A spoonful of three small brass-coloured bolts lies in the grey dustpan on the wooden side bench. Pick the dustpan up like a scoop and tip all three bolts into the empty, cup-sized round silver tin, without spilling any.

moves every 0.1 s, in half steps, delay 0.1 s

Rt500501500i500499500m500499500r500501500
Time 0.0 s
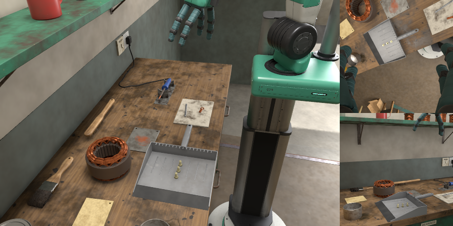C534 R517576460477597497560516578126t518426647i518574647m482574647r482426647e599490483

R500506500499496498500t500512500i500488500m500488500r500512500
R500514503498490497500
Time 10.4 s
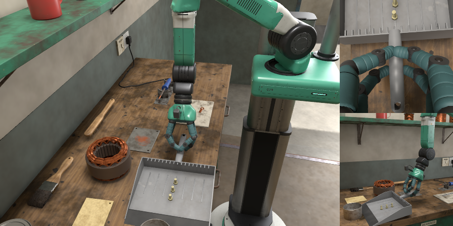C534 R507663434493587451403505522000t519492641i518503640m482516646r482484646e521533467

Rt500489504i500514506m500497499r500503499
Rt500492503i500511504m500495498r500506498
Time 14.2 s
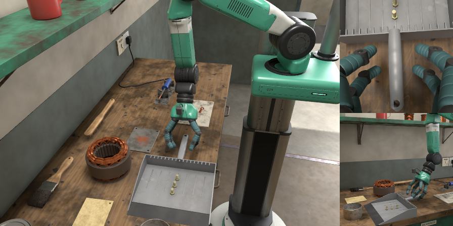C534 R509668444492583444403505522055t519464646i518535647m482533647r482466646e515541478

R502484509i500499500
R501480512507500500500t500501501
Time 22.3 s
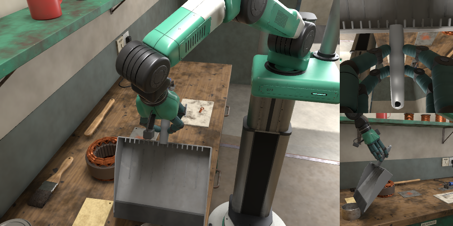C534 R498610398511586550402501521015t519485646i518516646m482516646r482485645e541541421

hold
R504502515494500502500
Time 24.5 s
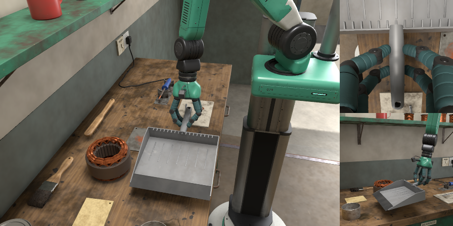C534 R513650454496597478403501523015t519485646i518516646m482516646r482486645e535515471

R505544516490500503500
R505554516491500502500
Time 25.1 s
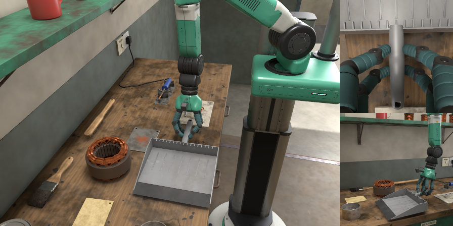C534 R514667458494596472403501524015t519485646i518516646m482516646r482486645e522530476

R501522502
R500512500
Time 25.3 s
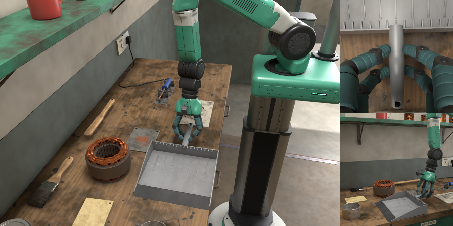C534 R514670458494596472403501524015t519485646i518516646m482516646r482485645e519534476

hold
hold
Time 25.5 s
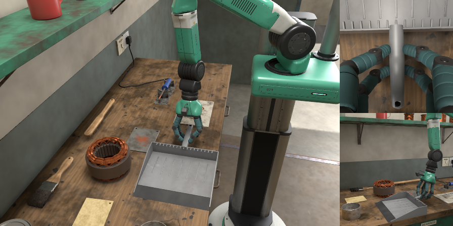C534 R514671458494596471403501524015t519485646i518516646m482516646r482486645e518536476

Rt500528486i500460474m500460477r500536478
R500498500502500499500t500513495i500480491m500480492r500518492
Rt500499500i500500501m500500501r500500501
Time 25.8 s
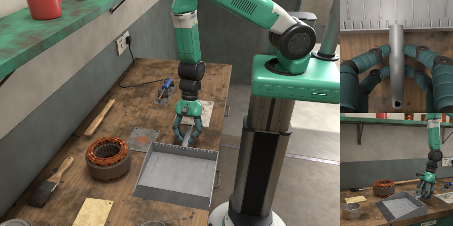C534 R514671458494596471403501524015t519485646i518516646m482516646r482485645e518536476

R501494502t500498500i500502500m500502500r500498500
R501482504t500496500i500504500m500504500r500497500
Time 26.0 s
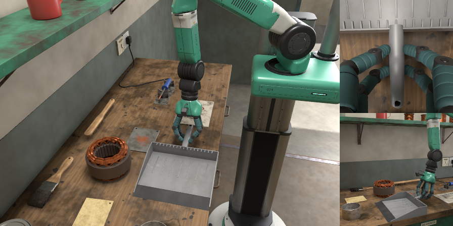C534 R514671458494596472403501524017t519484647i518517646m482517647r482484646e518535476

R502468509t500487499i500512499m500512499r500488499
R502446513t500474499i500525499m500524499r500472499
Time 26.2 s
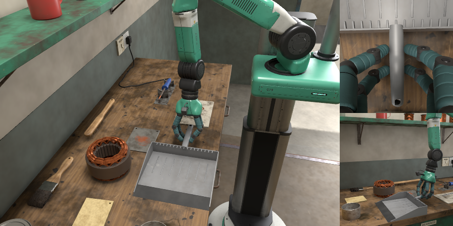C534 R514670458494596472403501524021t519482647i518519647m482519647r482482646e519534476

R505428516t500473500i500526500m500527499r500471500
R504416515m500519499r500480500
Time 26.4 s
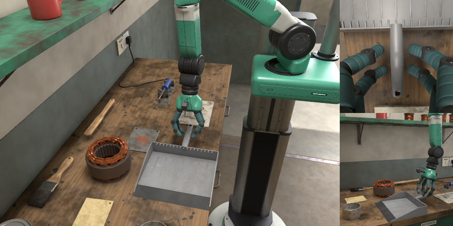C534 R515665460494596472403501524044t519470646i518529646m482529647r482472646e522529478

R502414513m500509500
R503418510500500500500t500498500
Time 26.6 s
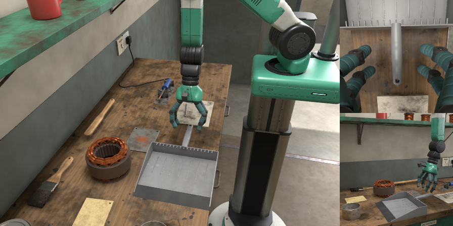C534 R515656461494596472403501524075t519454646i518545647m482545646r482454646e529521479

R503426508
R502442506
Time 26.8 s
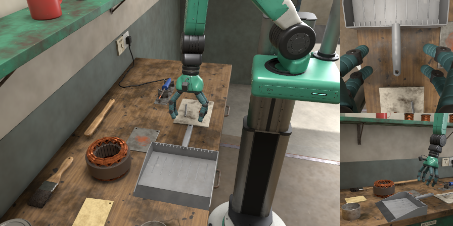C534 R515647462494596472403500524079t519452646i518547646m482548646r482452646e537514481

R501460504
R500478500
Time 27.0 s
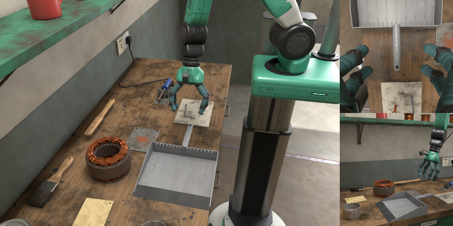C534 R515641463493596472403500524080t519452646i518548646m482548647r482452646e543509482

hold
hold
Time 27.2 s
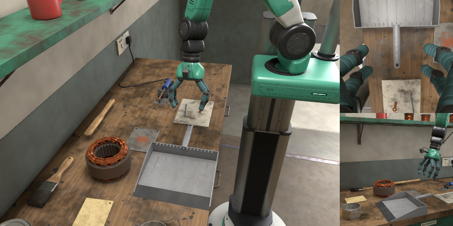C534 R515638463494596472403501524080t519452646i518548646m482548647r482452646e545507482

hold
hold
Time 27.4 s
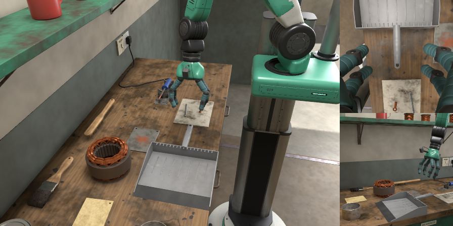C534 R515638463494596472403501524080t519452646i518548646m482548647r482452646e545507482

hold
hold
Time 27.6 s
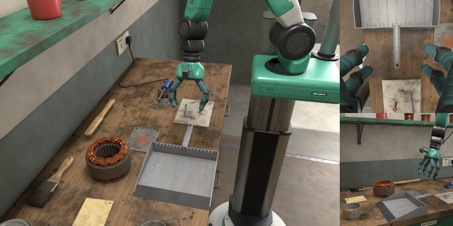C534 R515638463494596472403501524080t519452646i518548646m482548647r482452646e545507482

hold
hold
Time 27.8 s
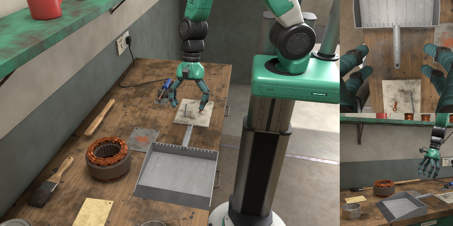C534 R515638463494596472403501524080t519452646i518548646m482548647r482452646e545507482

hold
hold
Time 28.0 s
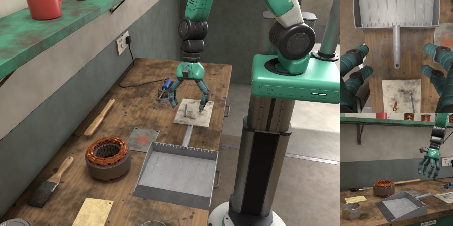C534 R515638463494596472403501524080t519452646i518548646m482548647r482452646e545507482

done
